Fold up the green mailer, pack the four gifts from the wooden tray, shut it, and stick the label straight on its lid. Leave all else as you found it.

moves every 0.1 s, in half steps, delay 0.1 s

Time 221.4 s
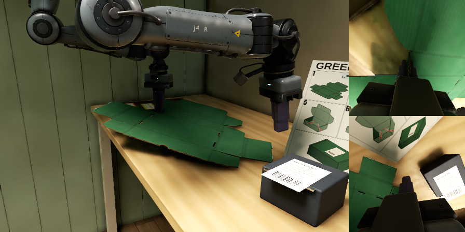C515 R558551402517599504522500402000e467490362 L479560490500600500595500468006e392489473

R482506520497492506500 L483514448500520500500
R466512539495486512500 L488528455500528502500
R462516547495482514500 L500534476498532502500
R462516547495482514500 L512536495498534500500e519504510
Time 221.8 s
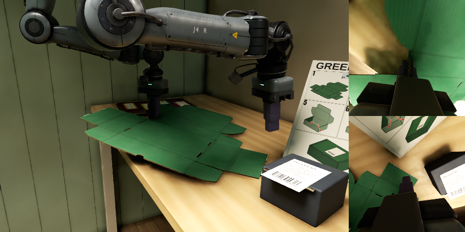C515 R552553409509600502531499405000e468490365 L477566481499600500586501450006e390488474

R462514547495482514500 L527536509498536500500
R464512545497482514500 L537534517500536500500
R478508526497490510500 L548530522500534500500
L554526523498532500500
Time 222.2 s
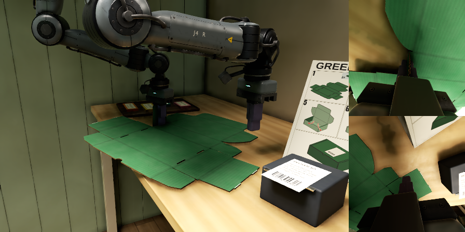C515 R545556417500600500542500409000e470489369 L485573484500600501569501428006e399490479

L560514526498528500500
L564504526500524500500
L564500530500522500500
L564498530500518500500
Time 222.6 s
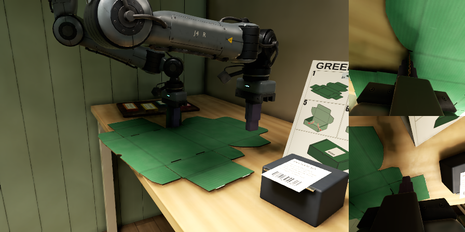C515 R545555417500600499542500409000e470489369 L498575490500600500554500416006e414490483

L562498528500514500500
L564500526500512500500
L564500528500512502500
L560498528500510502500
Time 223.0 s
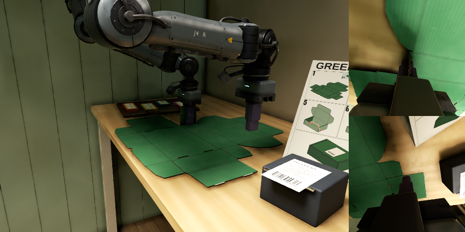C515 R545555417500600499542500409000e470489369 L512576496500600500544500410006e430486487

L537498517
L510498505
L496500500500500500500
hold
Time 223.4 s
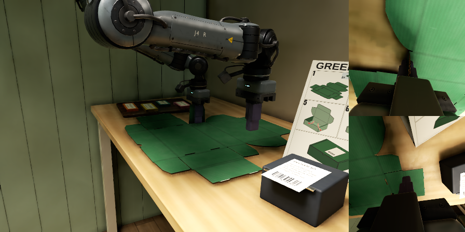C515 R545556417500600499542500409000e470489369 L517575498500600500542500409006e435484488

L500500500
hold
R508522505 L500502500
R523560514 L500504500
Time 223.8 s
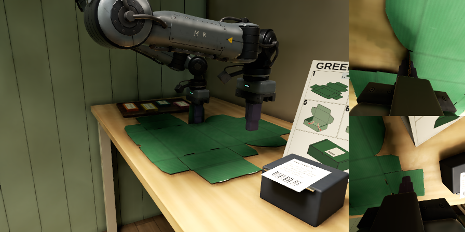C515 R546557418500600500542500409000e471489369 L517576498500600500542500409006e435484488

R531584517 L500506500
R525584512 L500506500
R514568505 L500506500
R506540503
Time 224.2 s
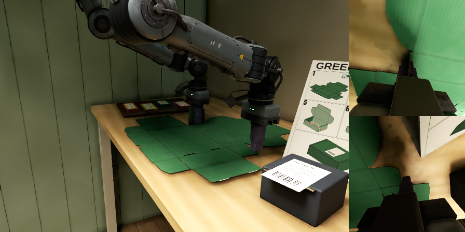C515 R551575420500600499542499409000e482486373 L517577498500600501542500409006e436484489

R502520500e514496499
R500516500
R500512498
L498502500
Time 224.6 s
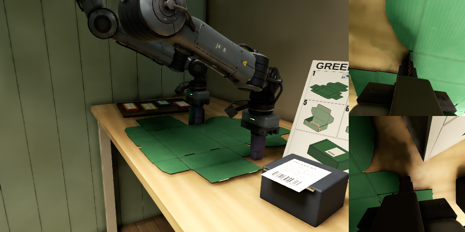C515 R551578420500600499542500409000e484486373 L517577498501600501542500409006e436484489

R500504500
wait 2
R497502508
R495502516
R492502523
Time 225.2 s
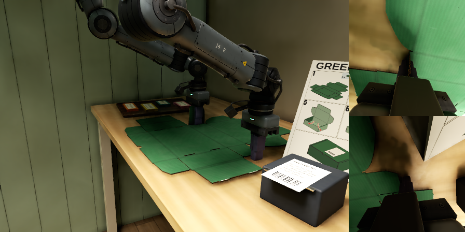C515 R551578421500600499542499409000e484486374 L517577498501600501542500409006e436484489

R490500523 L498502500498500502500
R492490517
R495478512
R495470512
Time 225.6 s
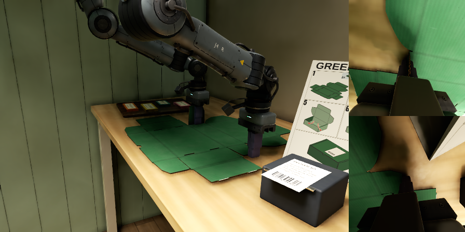C515 R550576424500600499542499409000e483486374 L517577499500600501542501409006e436484489

R493468513
R490468517
R491470515
R500486500
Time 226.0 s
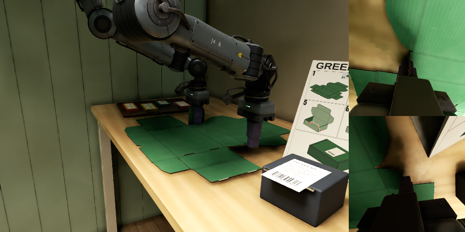C515 R549569426500600499542499409000e481487374 L517577499500600501542501409006e436484489

R508504481
R511518473502500500500
R508528479 L498502496
R503536490
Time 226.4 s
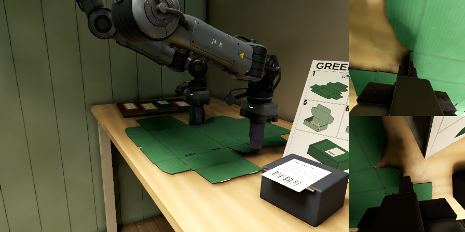C515 R551573422500600500542500409000e482487373 L517577498501600500543500410006e436484489

R502536500
R497524508
R493506515
R490482517
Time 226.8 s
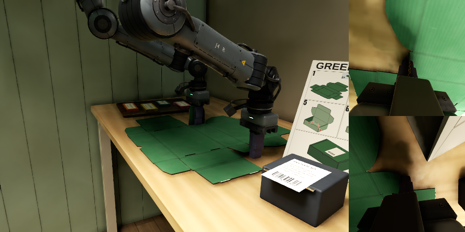C515 R550578423500600500542500409000e484486375 L517577498501600500543500409006e436484489

R490462519
R485450529
R480446540
R473450556
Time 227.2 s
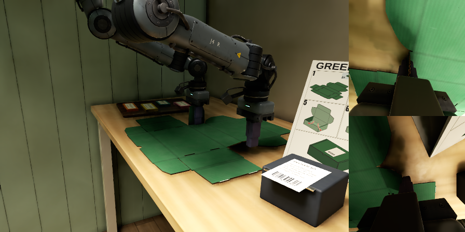C515 R548567428500600500542499409000e480487375 L517577499501600501543500409006e435484489

R468462565
R466480569510500505500
R470496564517500508500
R473512558525500512500
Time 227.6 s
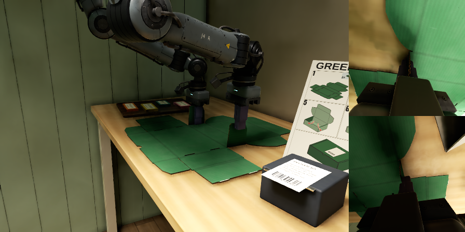C515 R542562443497600506542507410000e477486382 L517577499501600500543500409006e436484489

R475524552529500515500
R478534544531500515500
R481544536529500513500e514490523
R485546529519500508500e527490511
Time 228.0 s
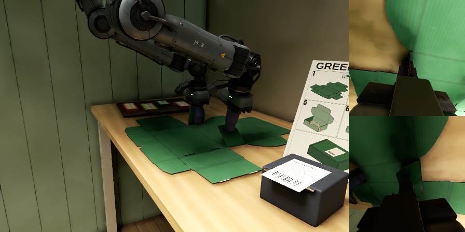C515 R537570453487595528540531414000e476484389 L517577499501600500542500409006e436484489

R490542517
R495526510
R500504500
R505478490498502498500
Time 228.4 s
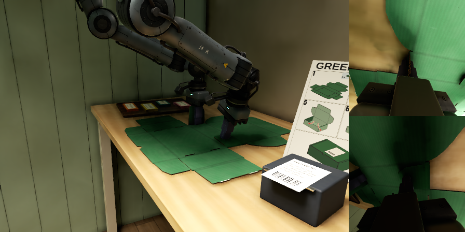C515 R536575455485594531540534415000e479483390 L517577499501600500542500409006e435484489

R510456479492500497500
R513452467483500492500
R518458461475500488500
R518468457471500487500
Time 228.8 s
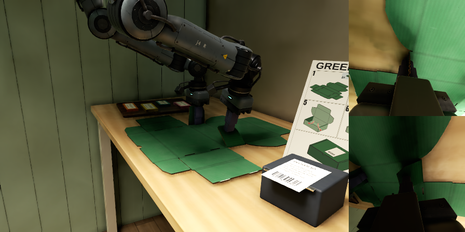C515 R538565449491598520541522411000e475486386 L517577499501600500543500409006e436484489

R520472456471500487500
R511472465479500490500
R500468474486500495500
R494466479490500497500
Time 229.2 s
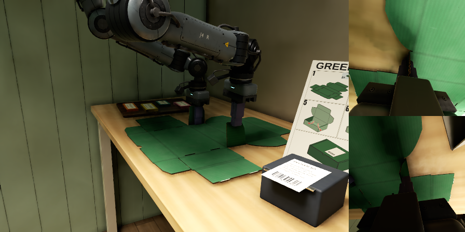C515 R541559442498600503542504409000e477487380 L517577498501600500543500409006e436484489

R496468482492500497500
R499482488496500498500
hold
hold
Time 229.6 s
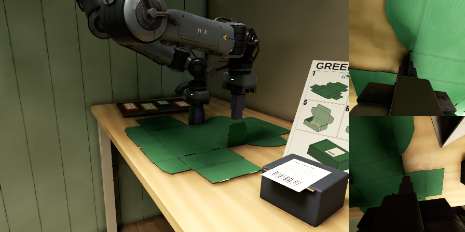C515 R540554439500600500542500409000e476487377 L517577498501600500543500409006e436484489

hold
hold
R490498497500484500500 L498502500500500502514
R483496492500468500500
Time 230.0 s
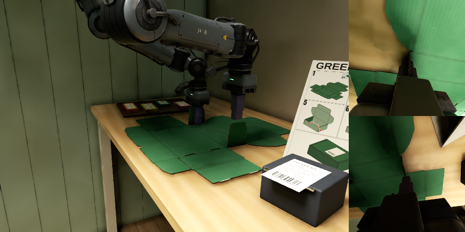C515 R540554439500600500546500411000e475488377 L517577498500600500543500409006e436484489

R479498490500462500500
R481498492500462500500 L498496498
R481498490500464500500 L500460498
R481498490500464500500 L502418500
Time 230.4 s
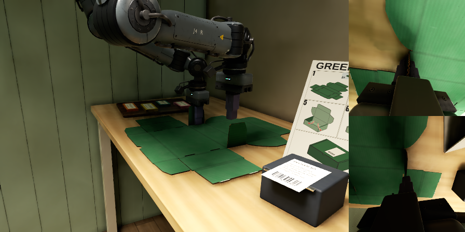C515 R535553437500600500569500428000e472488374 L517573498500600500542500409020e434485488

R481496492500462500500 L496402498
R481496492500462500500 L487408491500500500500
R481498492500464500500 L461434470
R481498492500464500500 L436462450
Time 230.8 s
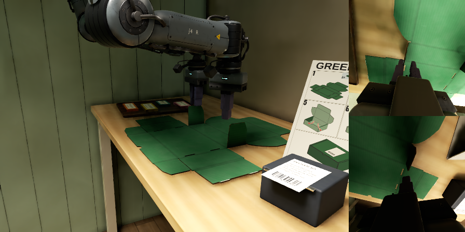C515 R531553435501600500587500450000e469489372 L513554495500600500542500409020e425488482

R477498490498462502500 L423478439
R479498490498462502500 L427482443
R482496494500464500500 L455490466
R481496492502464500500 L485498489
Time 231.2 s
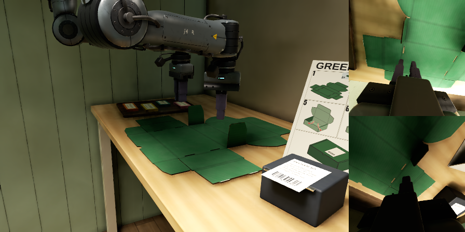C515 R526552433500600500597500477000e467489371 L499550485500600500542500409020e410490476

R483496492500464500500
R483498492500464500500
R481498492500462500500
R479498492500462500500
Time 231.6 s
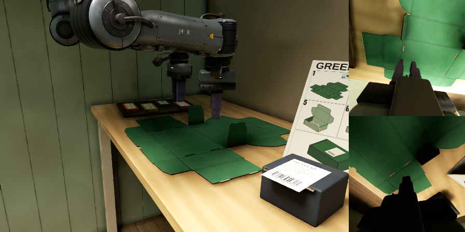C515 R522551432500600500600500506000e464490369 L499550484500600500542500409020e410490476

R481496492500464500500
R481496490500464500500
R481498492500464502500
R481498492500466502500
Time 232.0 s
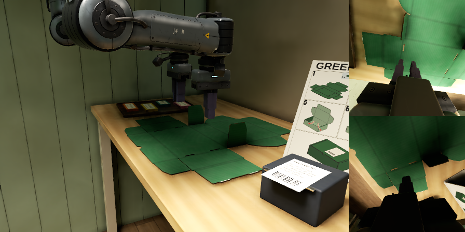C515 R518551430500600500594500533000e461490369 L499550484500600500542500409020e410490476

R490498497500478500500
hold
R500500500
hold
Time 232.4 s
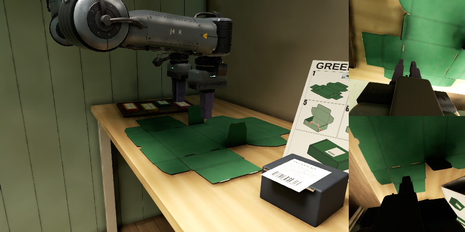C515 R516550429500600500590500543000e460490369 L499550484500600500542500409020e410490476

B499500500
B491501500
B479503500
B472505500
L492502497 B476504500
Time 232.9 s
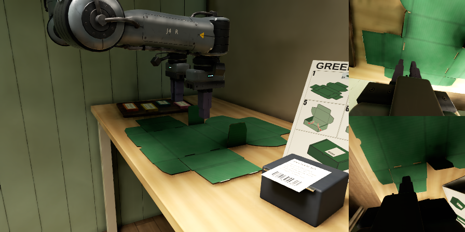C515 R511550428500600500591500542000e452490367 L494550483500600500542500409020e403490474

B488502500
hold
hold
hold
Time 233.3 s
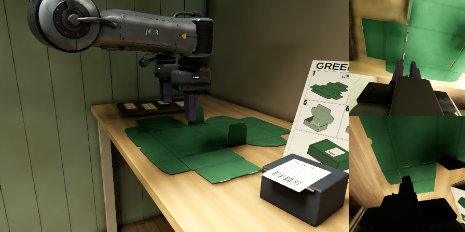C515 R506550426500600500591500542000e449490366 L489550481500600500542500409020e399490473

hold
hold
hold
hold
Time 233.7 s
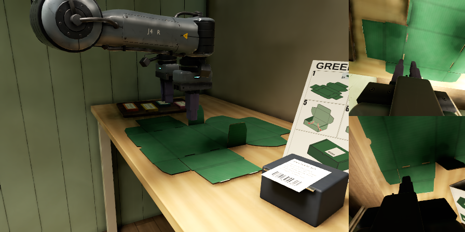C515 R506550426500600500591500542000e450490366 L489550482500600500542500409020e400490473

R502504502 L505502494498500500480
R513522511 L531516471493500493500
R518540518 L561530445485500487500
R481542512 L574536434481502484500
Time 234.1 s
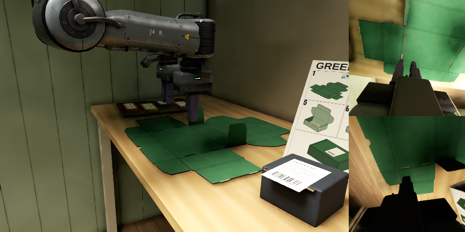C515 R507554428500600500591500542000e456490364 L493553477503600496542495410017e404490471

R427538507 L574536432479502484500
R393536504 L568536434479500484500
R395534505 L568538436481500484500
R401532505 L563552446483502484500
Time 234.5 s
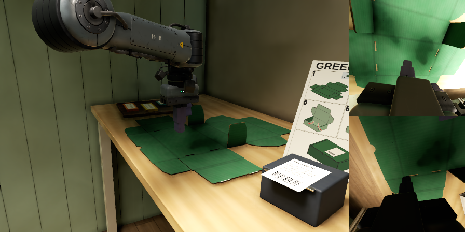C515 R492562430500600500591500542000e455490354 L509561462514597481540477411000e416488466

R401534505 L548564458485500487500
R403542505 L524560476491500491500
R417550505 L507548493
R447546503 L500536502
